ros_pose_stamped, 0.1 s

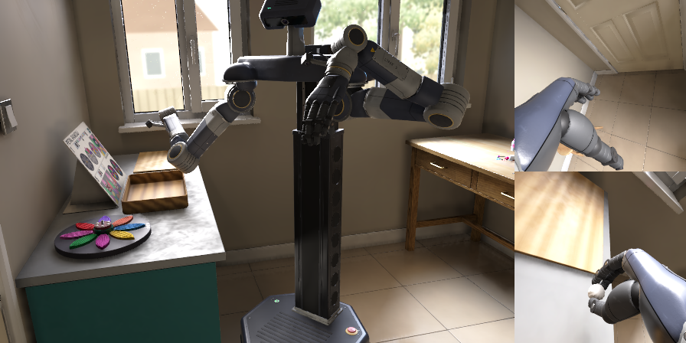R 17 -649 80, 0 -1 -100, -87 -50 1, 19, tips 15 30 124, 24 63 125, 6 63 125, -10 40 59, -21 40 53. L 395 297 343, 0 0 -100, -100 0 0, 96, tips 15 12 123, 21 -106 124, 4 -106 125, -13 -107 122, -28 -104 102. Base. Camera 1259 787 547, -75 -59 -28, -61 79 -4
right_pose: {position: {x: 0.0171, y: -0.6494, z: 0.0799}, orientation: {x: 0.865, y: -0.501, z: 0.000, w: 0.003}}
right_gripper: {position: 0.0186}
right_thumb: {thumb_x: 0.0150, thumb_y: 0.0297, thumb_z: 0.1237}
right_index: {index_x: 0.0235, index_y: 0.0633, index_z: 0.1254}
right_middle: {middle_x: 0.0063, middle_y: 0.0632, middle_z: 0.1251}
right_ring: {ring_x: -0.0096, ring_y: 0.0400, ring_z: 0.0588}
right_little: {little_x: -0.0212, little_y: 0.0395, little_z: 0.0533}
left_pose: {position: {x: 0.3955, y: 0.2973, z: 0.3433}, orientation: {x: 0.707, y: -0.707, z: -0.001, w: 0.000}}
left_gripper: {position: 0.0960}
left_thumb: {thumb_x: 0.0151, thumb_y: 0.0120, thumb_z: 0.1231}
left_index: {index_x: 0.0211, index_y: -0.1057, index_z: 0.1242}
left_middle: {middle_x: 0.0040, middle_y: -0.1062, middle_z: 0.1253}
left_ring: {ring_x: -0.0125, ring_y: -0.1069, ring_z: 0.1215}
left_little: {little_x: -0.0281, little_y: -0.1044, little_z: 0.1022}
base: {forward: 0.0000, left: 0.0000, turn_left: 0.000}

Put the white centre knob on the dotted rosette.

right_pose: {position: {x: 0.0663, y: -0.6227, z: 0.0877}, orientation: {x: 0.925, y: -0.380, z: 0.002, w: 0.000}}
right_gripper: {position: 0.0037}
right_thumb: {thumb_x: 0.0168, thumb_y: 0.0417, thumb_z: 0.1203}
right_index: {index_x: 0.0222, index_y: 0.0558, index_z: 0.1233}
right_middle: {middle_x: 0.0062, middle_y: 0.0568, middle_z: 0.1228}
right_ring: {ring_x: -0.0097, ring_y: 0.0409, ring_z: 0.0572}
right_little: {little_x: -0.0211, little_y: 0.0402, little_z: 0.0524}
left_pose: {position: {x: 0.3947, y: 0.2974, z: 0.3435}, orientation: {x: 0.707, y: -0.707, z: 0.000, w: 0.001}}
base: {forward: -0.0001, left: 0.0000, turn_left: 0.000}
